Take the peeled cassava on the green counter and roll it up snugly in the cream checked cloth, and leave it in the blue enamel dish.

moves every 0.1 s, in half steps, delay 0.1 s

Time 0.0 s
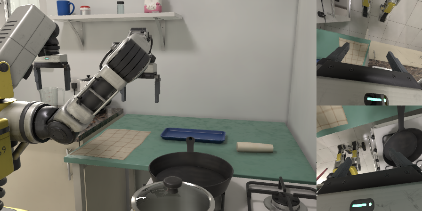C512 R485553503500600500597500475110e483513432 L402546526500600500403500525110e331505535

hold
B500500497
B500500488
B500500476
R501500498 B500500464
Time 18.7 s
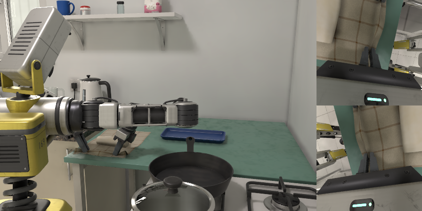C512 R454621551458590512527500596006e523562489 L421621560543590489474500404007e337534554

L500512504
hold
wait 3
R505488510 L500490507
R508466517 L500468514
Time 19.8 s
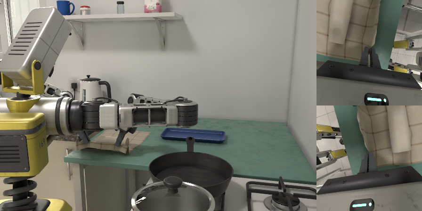C512 R456610555459590512527499596002e523561492 L421611565541590489474500404007e335531553

R513452551 L513450551
R515460557 L515460557
R518472564 L518474564
R518486568 L519486567
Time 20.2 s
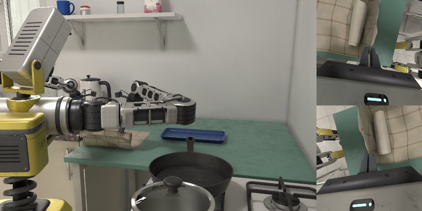C512 R459599566459590512527500596002e521561501 L424600575541590488473500404007e338532553

R520502570 L521502568
R519516567 L519516567
R518532561e487504539 L517532563
R516546553e488506530 L515546555
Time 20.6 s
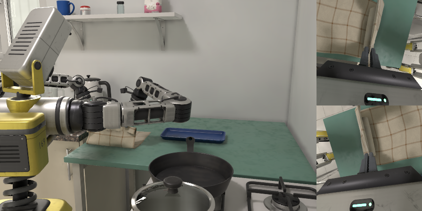C512 R462598579458590511527500596002e518562511 L428599588541590488473499404007e347540555

R511558538e490510522 L510560540
R507566523 L505566525
R502558508 L501556510
R499544497 L498542499
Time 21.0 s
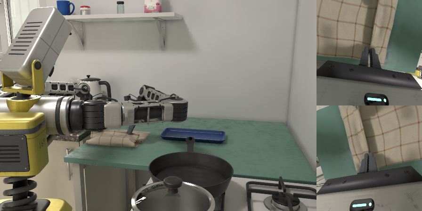C512 R465611589458590512527500596002e516564517 L430611599541590488473499404007e356551556

R500524496 L498524499
R502516501498498499520 L501510503500500500515
R503504509 L502500511
R502494511 L504492512
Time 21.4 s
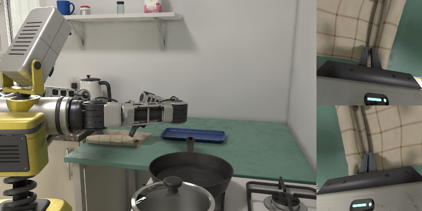C512 R465616590459590512527500596010e516566517 L430617599541590489473500404022e356555557

R502478508 L503476509
R500460504 L503458502
R497440501 L502438497499500497500
R489432498499500497500 L502432489497500491500e477460499
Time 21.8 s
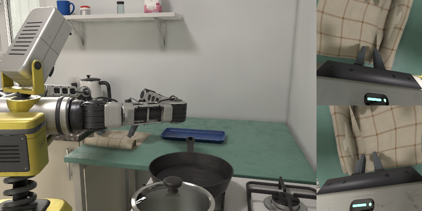C512 R466612591459590512526500596022e516565518 L431612601541590488473500404022e358554556

R467450488502500489500 L505450470493500477500e436468507
R444476480505502482500 L508476446489500462540e406486513
R431494475504502479500 L506488442488500459540e404508512
R432500473504502479540 L505492451489500465535
